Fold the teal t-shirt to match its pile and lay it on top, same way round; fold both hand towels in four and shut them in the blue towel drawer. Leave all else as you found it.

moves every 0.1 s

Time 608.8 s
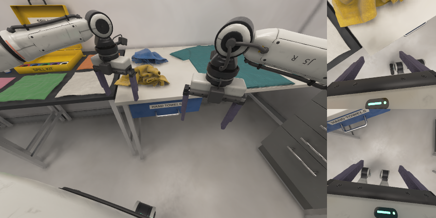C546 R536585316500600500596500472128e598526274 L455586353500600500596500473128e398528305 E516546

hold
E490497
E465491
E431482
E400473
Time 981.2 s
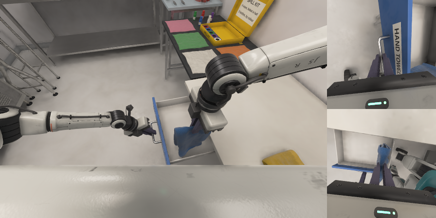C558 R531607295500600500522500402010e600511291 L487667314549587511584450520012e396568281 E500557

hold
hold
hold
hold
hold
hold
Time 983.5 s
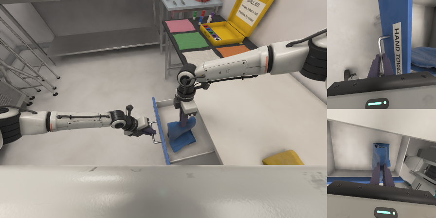C558 R525635314505597478521478405010e582534302 L487667314549587511584450520012e396568281 E500557

R495521520497500500500
R495521520498500500500
R495522521
R495522522
R495521522
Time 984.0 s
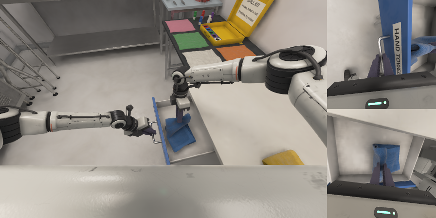C558 R522647325505597474521474406010e572545304 L487667314549587511584450520012e396568281 E500557

R495521523
R495521523
R495520523
R496517520
R497514516
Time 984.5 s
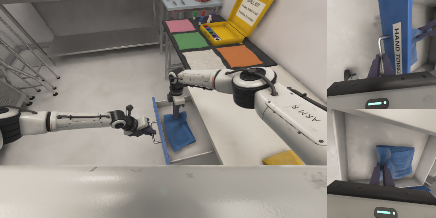C558 R520658337505596474521474406010e556557301 L487667314549587511584450520012e396568281 E500557

R497512515
R498508510500500499500
R499504504
hold
hold
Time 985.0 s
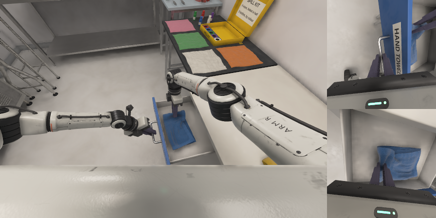C558 R519662341505597475521474406010e543564297 L487667314549587511584450520012e396568281 E500557

hold
hold
R500499500500500500520
hold
R501500500
hold
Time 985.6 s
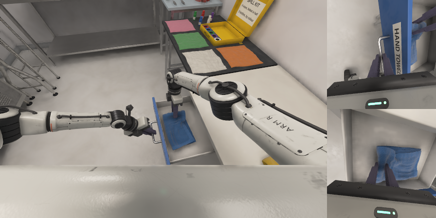C558 R519661341505597475521474406030e544563297 L487667314549587511584450520012e396568281 E500557

hold
R500500500
hold
R499501504502500500500
R498501510505500501500
